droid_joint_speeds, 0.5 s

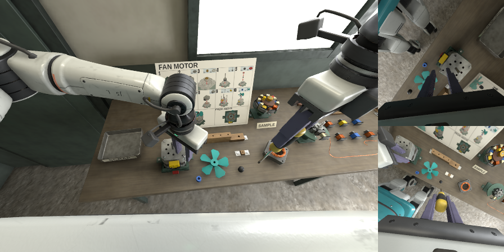R joints 106 61 -79 133 -67 103 -130, 302 -228 1082, 0 0 -100, 41 -91 0, 29. L joints 92 17 -99 113 -91 81 -123, 340 13 923, 0 0 -100, 63 78 0, 34. Torso joints 394. Base. Head -1 54. Camera 143 -1 1353, 59 -1 -81, -2 -100 0

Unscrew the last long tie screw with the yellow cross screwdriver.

[0.00, 0.00, 0.00, 0.00, 0.00, 0.00, 0.00, 1.00, -0.04, 0.00, -0.04, -0.01, -0.06, -0.03, 0.00, 0.83, 0.000, 0.000, 0.000, 0.000, 0.00, 0.00]
